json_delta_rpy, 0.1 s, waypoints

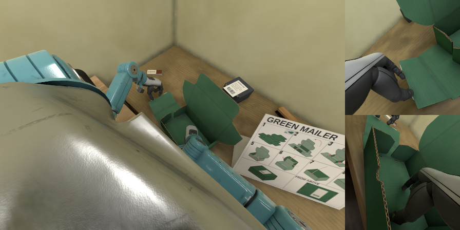R 305 159 17, 0 1 -100, 83 55 1, 42, tips 13 8 124, 14 86 125, 6 44 64. L 353 444 58, -10 -12 -99, -99 12 8, 18, tips 15 -24 125, 14 -71 125, 7 -43 74. Base. Head 45 60. Camera 82 47 657, 36 36 -86, 71 -71 0

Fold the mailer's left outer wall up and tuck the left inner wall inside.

{"right": {"position": {"x": -1.3, "y": -5.3, "z": -13.6}, "rotation": {"roll": -0.6, "pitch": 0.5, "yaw": -0.3}, "grip": 0.28, "thumb": {"thumb_x": 2.9, "thumb_y": 8.0, "thumb_z": 0.2}, "index": {"index_x": 1.1, "index_y": -6.9, "index_z": 0.4}, "middle": {"middle_x": 0.0, "middle_y": 0.0, "middle_z": -0.1}}, "left": {"position": {"x": -2.7, "y": -20.6, "z": 12.5}, "rotation": {"roll": -0.5, "pitch": 0.2, "yaw": -0.8}, "thumb": {"thumb_x": -0.1, "thumb_y": 0.1, "thumb_z": 0.0}, "index": {"index_x": 1.5, "index_y": 1.3, "index_z": 0.0}, "middle": {"middle_x": -0.1, "middle_y": -0.8, "middle_z": -0.1}}, "base": {"forward": -0.6, "left": 0.6, "turn_left": 0.0}, "head": {"pan": -0.6, "tilt": -0.5}}
